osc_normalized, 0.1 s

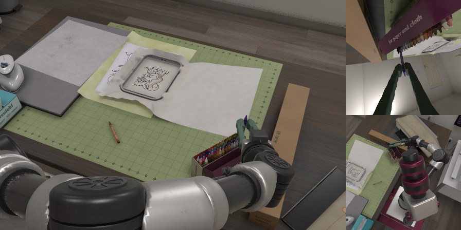R 416 -413 160, 84 31 -45, -34 94 1, 6. Camera -179 -476 808, 63 27 -73, 39 -92 0

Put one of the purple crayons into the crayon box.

[0.001, -0.001, -0.010, 0.000, 0.000, 0.000, 0.86]
